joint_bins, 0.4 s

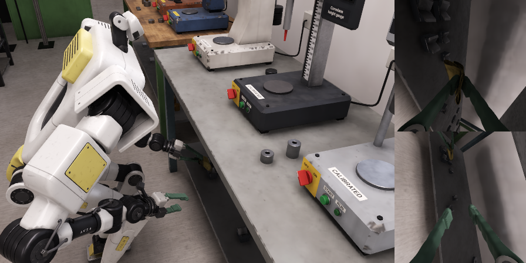R joints -16 40 -19 134 12 -9 -68, 333 -227 563, 77 41 -48, 53 0 85, 41. L joints 20 11 -11 93 -7 -3 94, 550 211 407, 86 -30 -41, 39 -13 91, 4. Torso joints 187. Camera 128 -1146 1499, 24 80 -54, 96 -29 0

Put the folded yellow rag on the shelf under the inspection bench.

128 128 128 128 128 128 128 84 169 110 111 76 131 130 117 0 128
